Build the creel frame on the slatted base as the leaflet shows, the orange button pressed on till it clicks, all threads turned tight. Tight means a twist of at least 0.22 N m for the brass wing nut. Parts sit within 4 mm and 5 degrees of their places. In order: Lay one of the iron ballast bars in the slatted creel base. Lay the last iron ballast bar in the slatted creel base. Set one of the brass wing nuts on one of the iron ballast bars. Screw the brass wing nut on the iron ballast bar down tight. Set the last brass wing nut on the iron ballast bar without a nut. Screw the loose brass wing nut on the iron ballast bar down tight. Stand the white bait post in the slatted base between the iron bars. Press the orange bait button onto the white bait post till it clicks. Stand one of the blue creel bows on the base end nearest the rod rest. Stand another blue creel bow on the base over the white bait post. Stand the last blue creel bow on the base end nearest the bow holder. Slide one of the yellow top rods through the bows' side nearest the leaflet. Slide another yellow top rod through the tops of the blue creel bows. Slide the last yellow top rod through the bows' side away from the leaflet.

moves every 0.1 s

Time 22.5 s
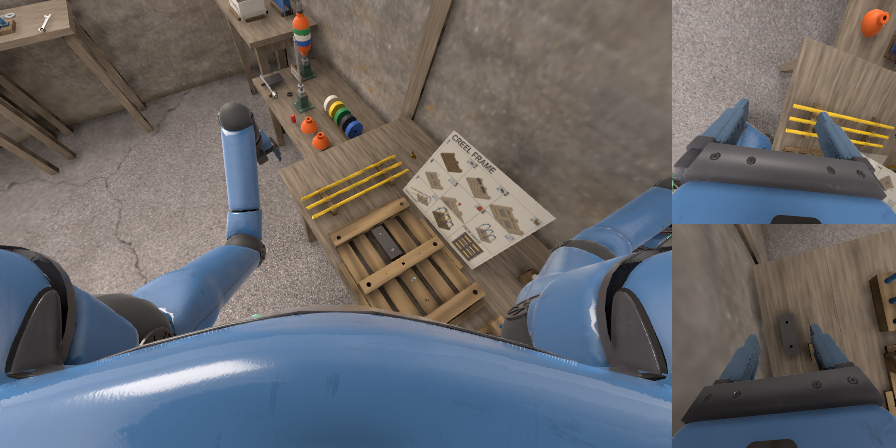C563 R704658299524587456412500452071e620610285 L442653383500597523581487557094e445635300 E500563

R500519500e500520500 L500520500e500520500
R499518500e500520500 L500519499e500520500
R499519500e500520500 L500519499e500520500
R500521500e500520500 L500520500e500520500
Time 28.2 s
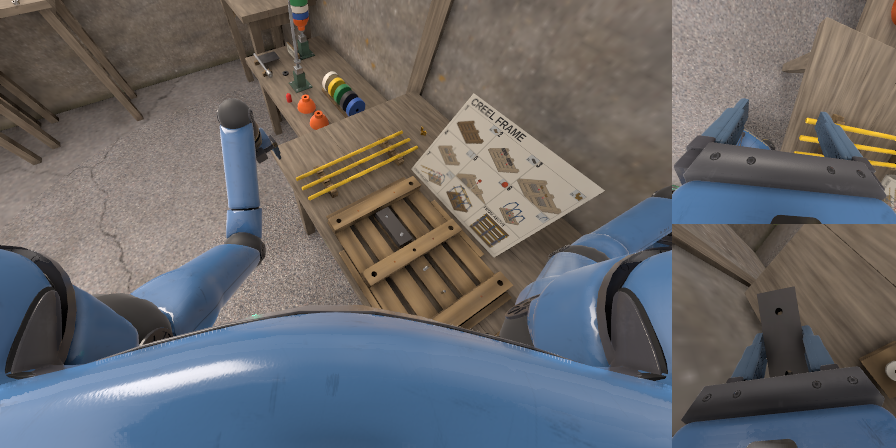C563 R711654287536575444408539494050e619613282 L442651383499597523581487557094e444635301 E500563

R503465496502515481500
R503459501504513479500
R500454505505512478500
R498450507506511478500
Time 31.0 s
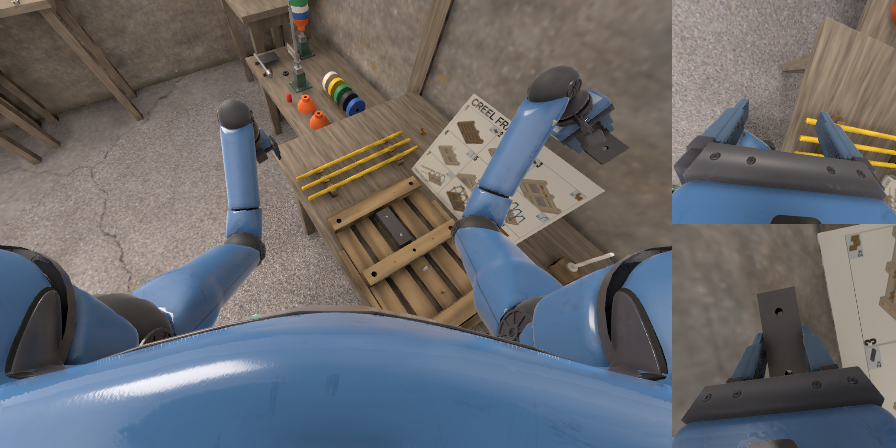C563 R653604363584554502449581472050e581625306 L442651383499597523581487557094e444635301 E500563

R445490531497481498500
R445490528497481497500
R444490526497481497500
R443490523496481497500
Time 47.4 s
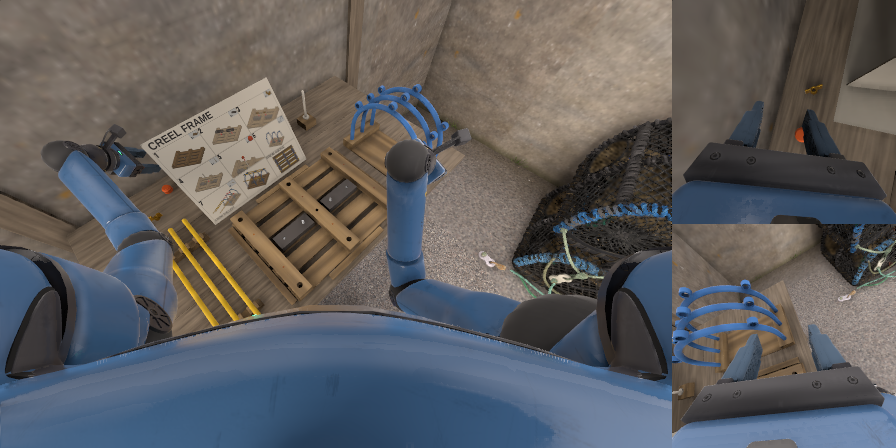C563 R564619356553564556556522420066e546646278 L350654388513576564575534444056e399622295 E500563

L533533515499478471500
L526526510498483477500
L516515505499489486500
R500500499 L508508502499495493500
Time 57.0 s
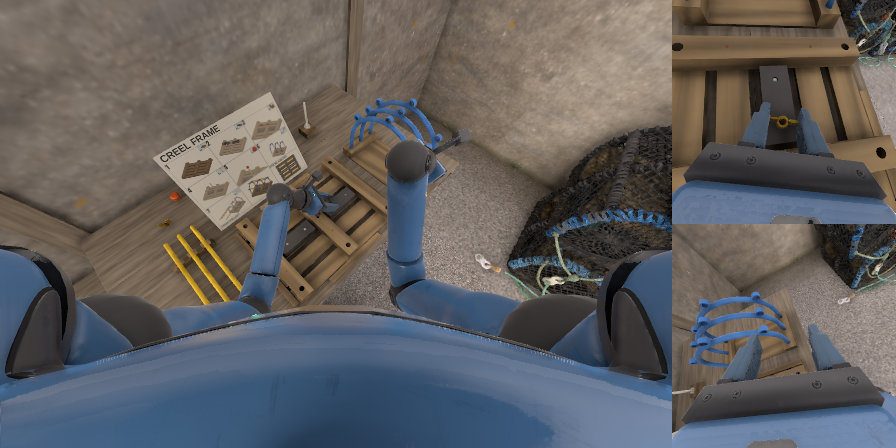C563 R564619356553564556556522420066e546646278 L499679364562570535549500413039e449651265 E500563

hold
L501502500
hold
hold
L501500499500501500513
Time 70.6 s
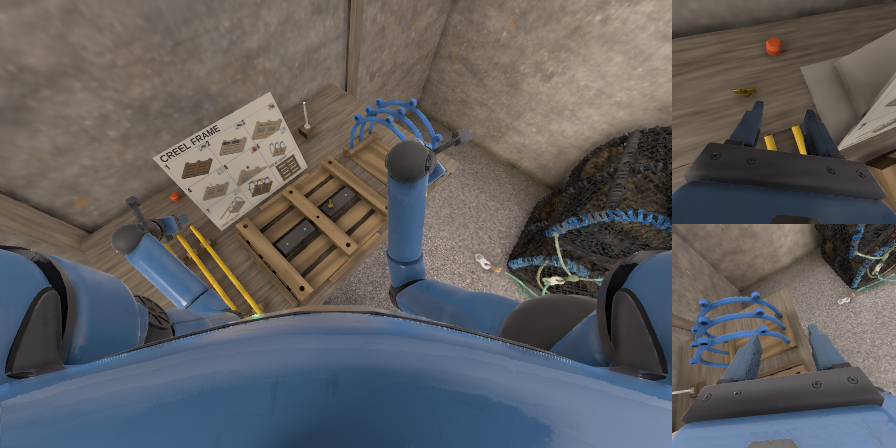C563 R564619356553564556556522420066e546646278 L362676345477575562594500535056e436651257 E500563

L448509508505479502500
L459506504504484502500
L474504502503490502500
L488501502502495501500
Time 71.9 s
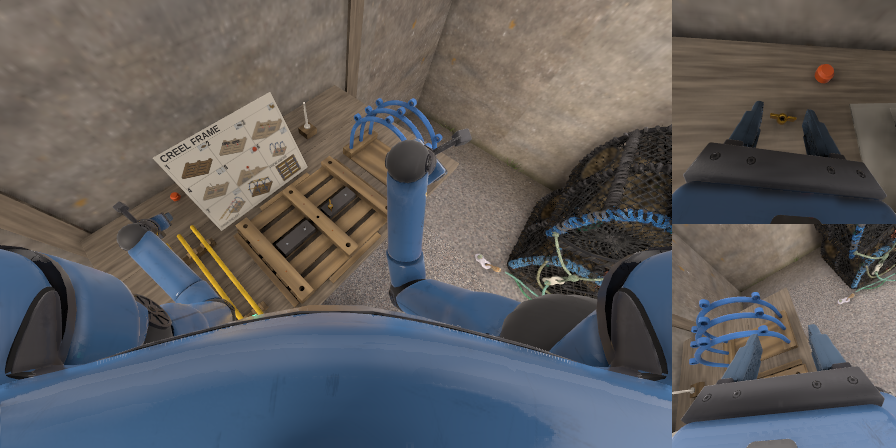C563 R564619356553564556556522420066e546646278 L344687350461571559583500556056e428649264 E500563

L496515505500500500460
L498504502501500500460
L500500500
hold
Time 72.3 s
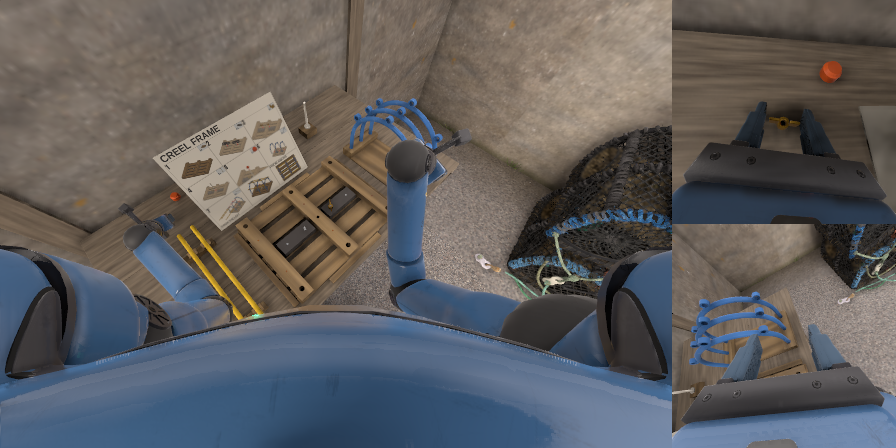C563 R564619356553564556556522420066e546646278 L343691351461570559583499556041e427648265 E500563

L500500500500500500460
L500500500
hold
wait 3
L500486500
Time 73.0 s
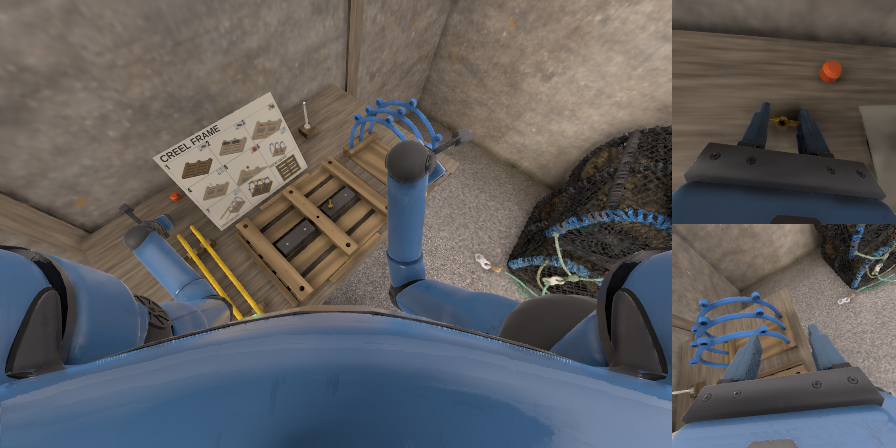C563 R564619356553564556556522420066e546646278 L343691351460570559583500556039e427648265 E500563

L502473499
L513469497501502498500
L528471495503504497500
L541474492505506496500
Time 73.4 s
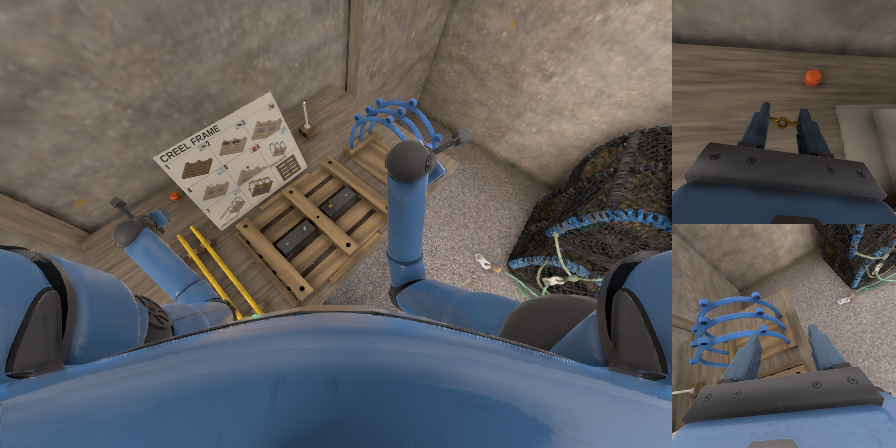C563 R564619356553564556556522420066e546646278 L347680350463570561584497554039e431650262 E500563

L551478490506508495500
L556479489505509496500
L556480490505510496500
L555482493504511497500
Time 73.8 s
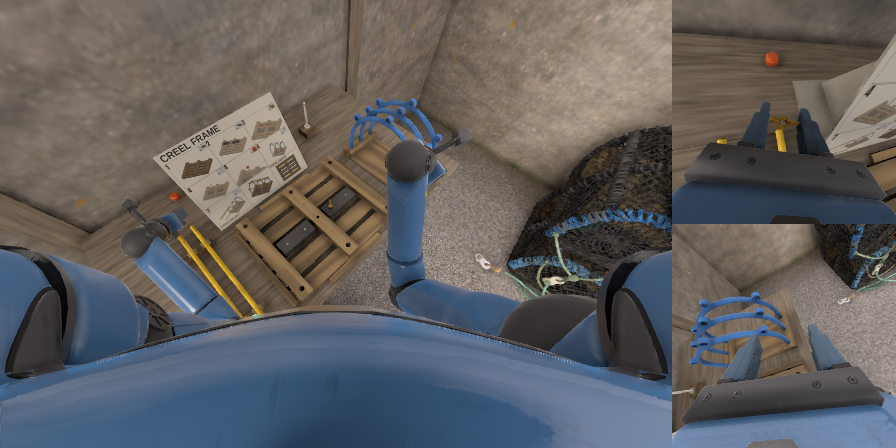C563 R564619356553564556556522420066e546646278 L373669345476567571590487542039e443652252 E500563

L556486496502513498500
L557490499501515499500
L557494501501516500500
L559499503500517501500
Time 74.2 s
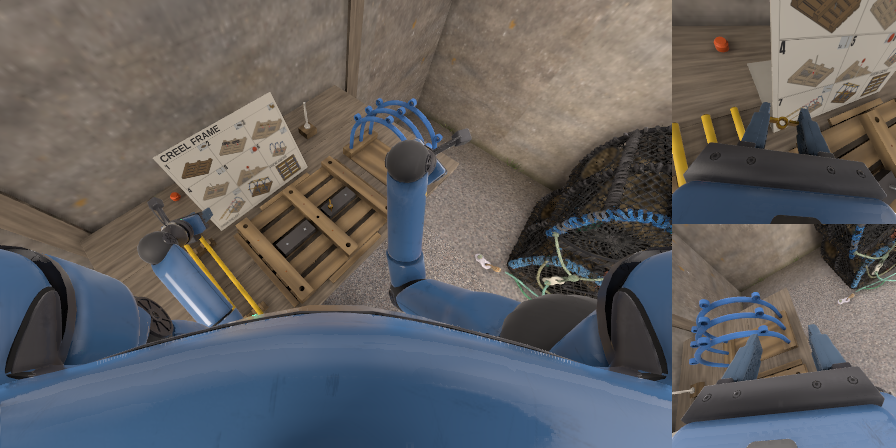C563 R564619356553564556556522420066e546646278 L394664344490566575596486525039e451652243 E500563

L561502503499519501500
L562505501499520502500
L562507499499521503500
L562507495499522503500
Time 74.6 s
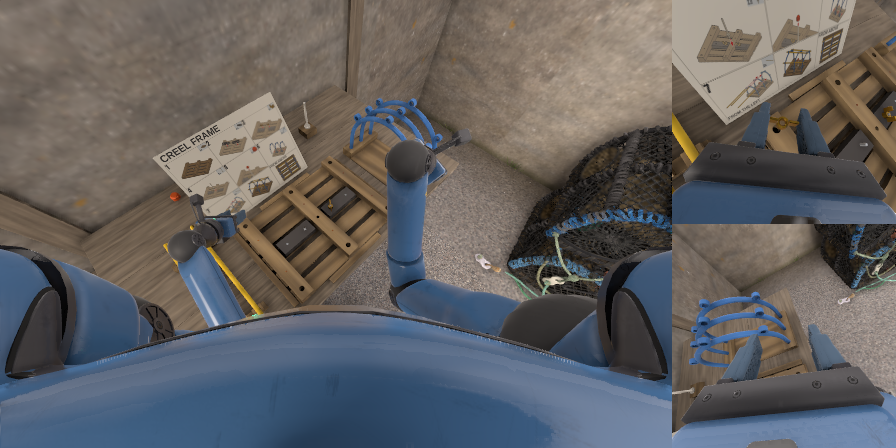C563 R564619356553564556556522420066e546646278 L424666344512567573599490493039e454651234 E500563

L562506491499522503500
L561506486499522503500
L560506482499522504500
L558506478500523504500
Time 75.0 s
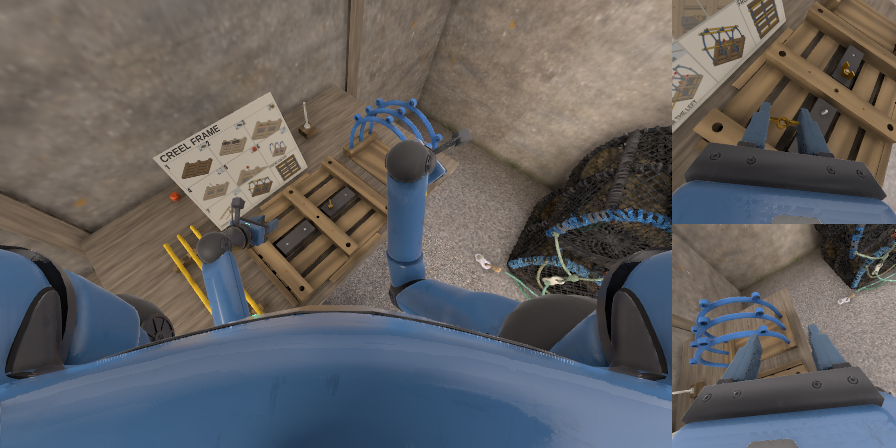C563 R564619356553564556556522420066e546646278 L448668339529569566594494465039e453649226 E500563

L555506474500523503500
L546504474500520502500
L534503479500516502500
L519502488500509501500
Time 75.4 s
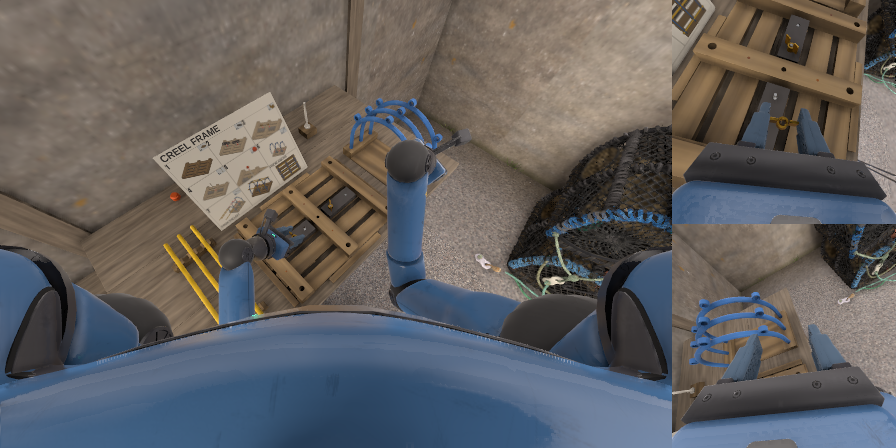C563 R564619356553564556556522420066e546646279 L471670328545571554577500436039e448647219 E500563

hold
hold
hold
B501498503
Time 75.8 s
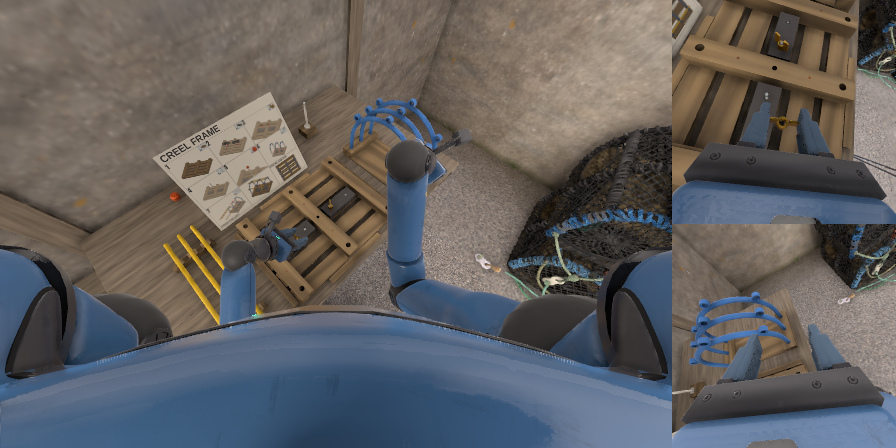C563 R564619356553564556556522420066e546646278 L473671327546571553576499435039e448647218 E500563

B505493513
B511486528
B516479542
B521474553
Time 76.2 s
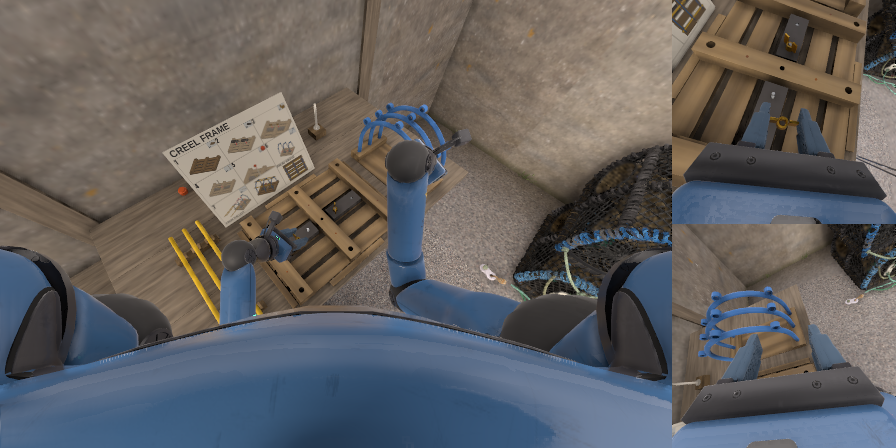C563 R565619357553564556556522421066e547646279 L473670327546571553576499435039e448647219 E500563

B525470561
B527467567
B528466570
B528467570
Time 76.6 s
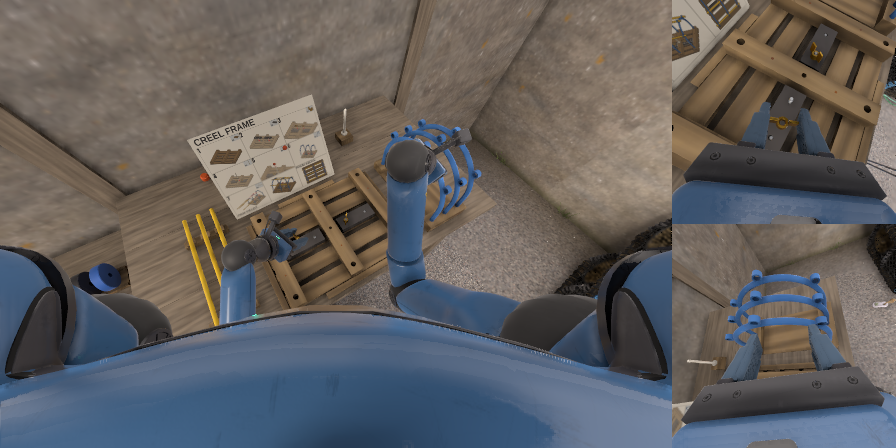C563 R564619356553564556556522420066e546646279 L472671327546571553576499435039e447647218 E500563

B526468567
B523471561
B520475552
B516481540
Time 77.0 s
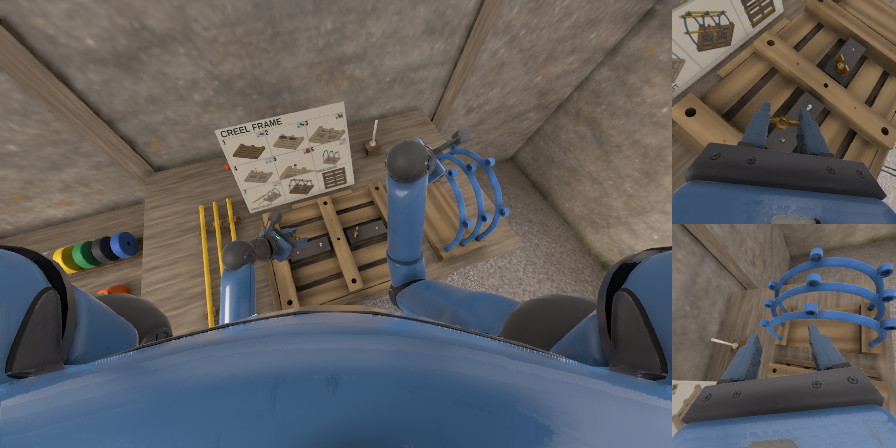C563 R564620356553564555556522420066e545646278 L472671327546571553576499435039e447647218 E500563

B510487527
B504494513
hold
hold
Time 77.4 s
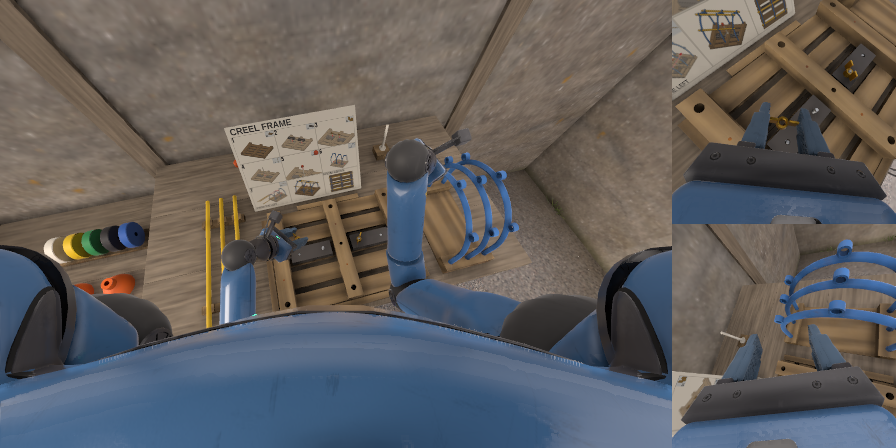C563 R564619356553564555556522420066e546646278 L472671327546571553576499435039e447647218 E500563

hold
hold
hold
L512504499500506500500 B500500500
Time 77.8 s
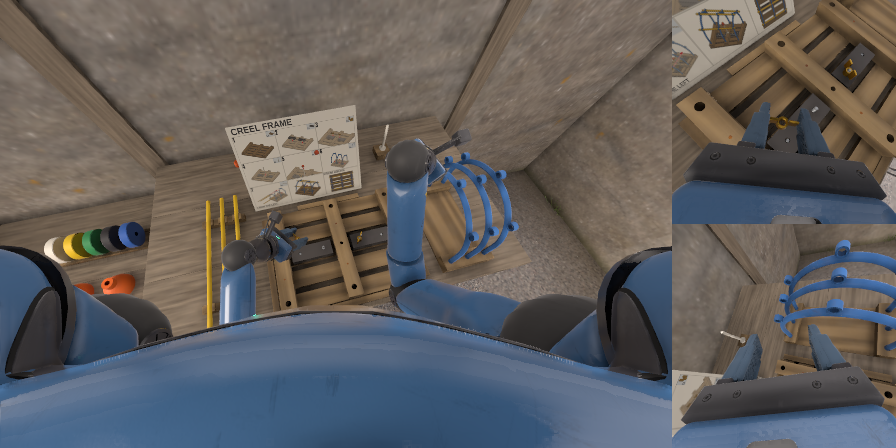C563 R564619356553564556556522420066e546646278 L473671327546571553576499435039e448647218 E500563

L523508497500512500500
L530510495501515500500
L533510494501517499500
L530509495500515499500
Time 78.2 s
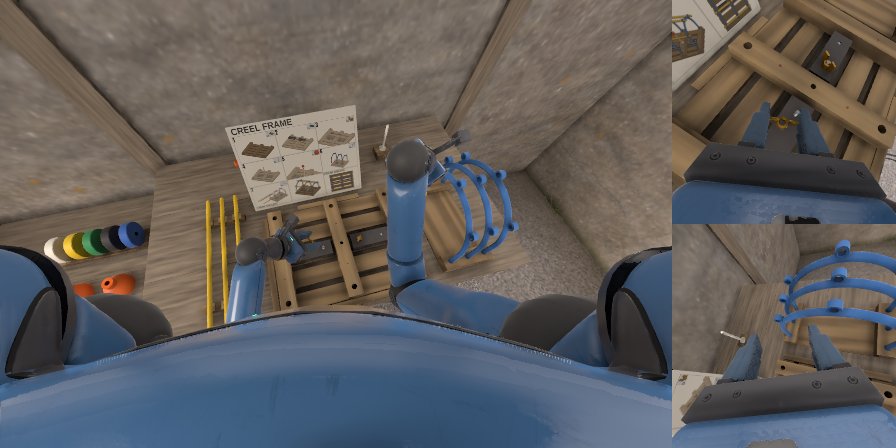C563 R564619356553564556556522420066e546646279 L483674325555571544562500422039e444648222 E500563

L524508496500512499500
L515505497500507500500
L506502498500503500500
L502500499
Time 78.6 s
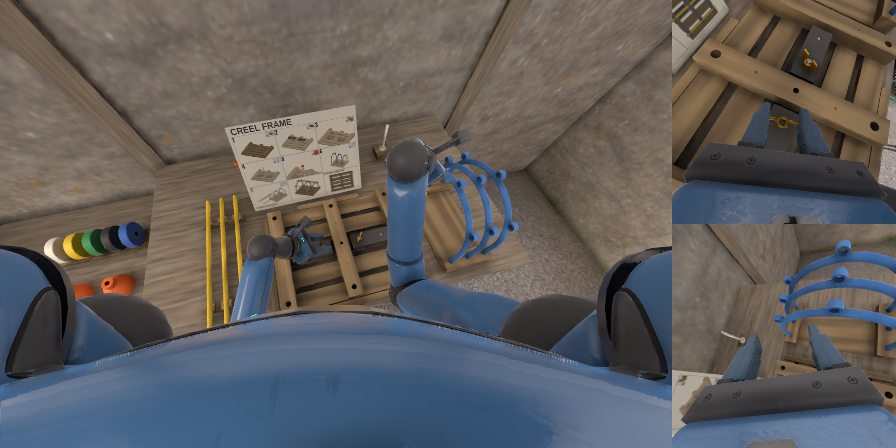C563 R564619356553564556556522420066e546646278 L492678324562571535550500413039e443649225 E500563

L501499499501501500500
hold
L500500500
hold
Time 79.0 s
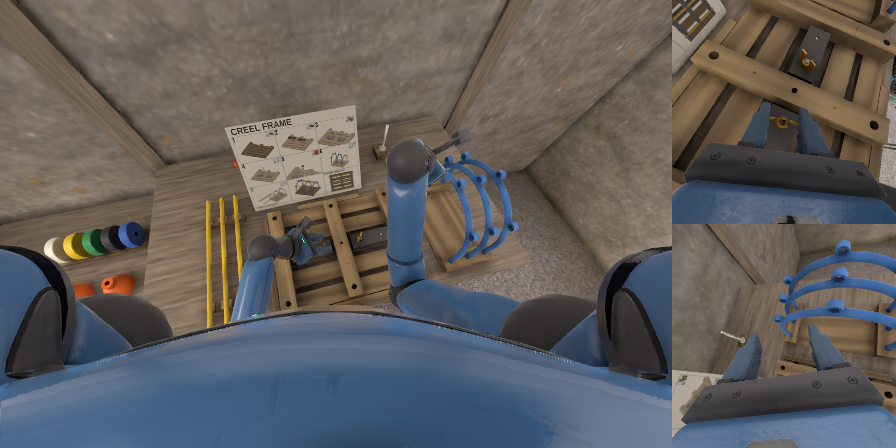C563 R564619356553564556556522420066e546646278 L493678323562570535549501413039e443649225 E500563

hold
hold
L500500501500499499500
L501502502499499498500
L501508501
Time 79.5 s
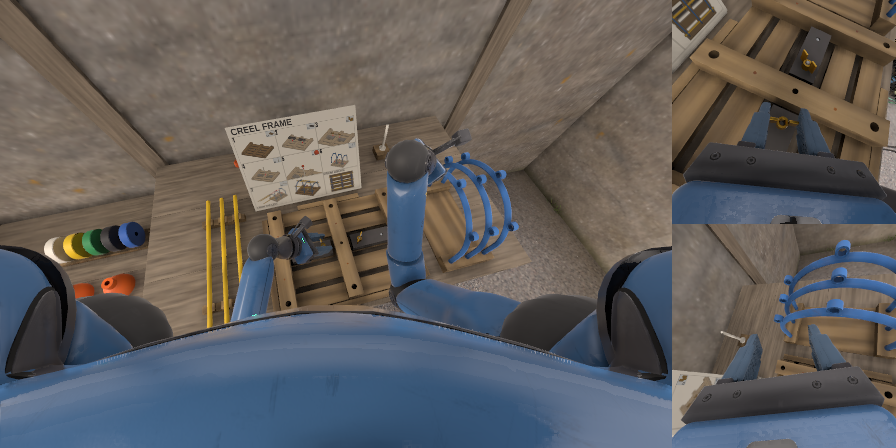C563 R564619356553564556556522420066e546646278 L493678324563570535550499413039e443649225 E500563

L500512501
L500508500
hold
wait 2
L500501500500500500513
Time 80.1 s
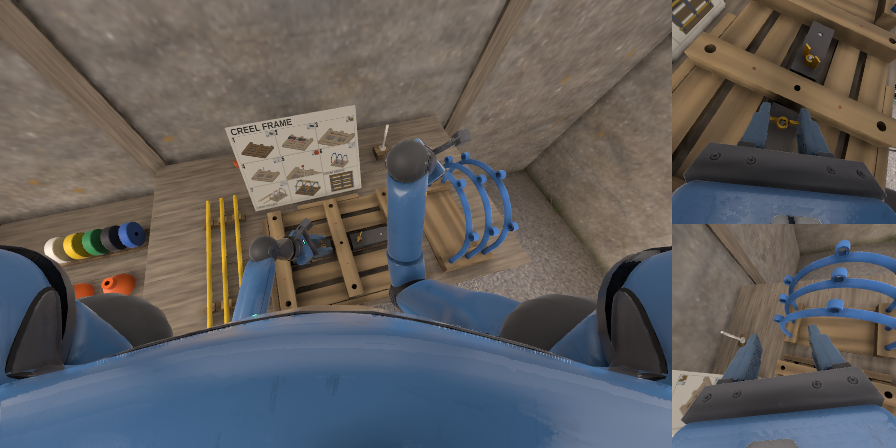C563 R564619356553564556556522420066e546646278 L493681324563570535550499413039e443649225 E500563

hold
hold
hold
L500499500
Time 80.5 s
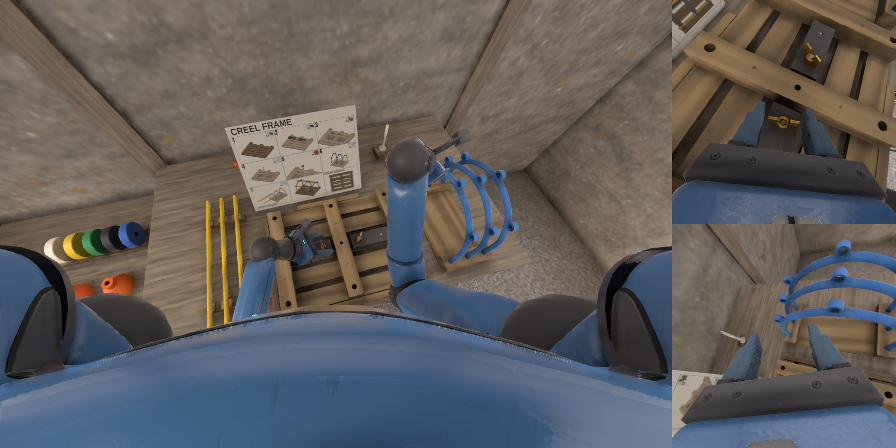C563 R564619356553564556556522420066e546646278 L493681324563570535550499413052e443649225 E500563

hold
L501497500
L503493501
L507491504
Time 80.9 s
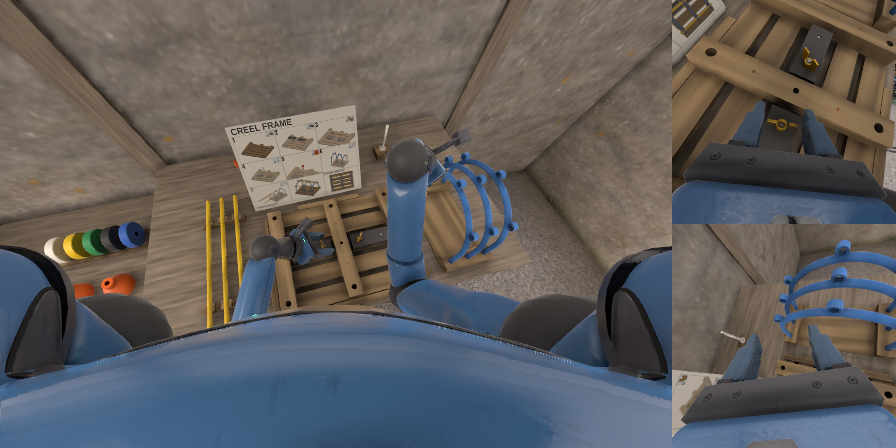C563 R564619356553564556556522420066e546646278 L493680324563570535550499413052e443649226 E500563

L509493507
L506496509
L498499510
L494500507
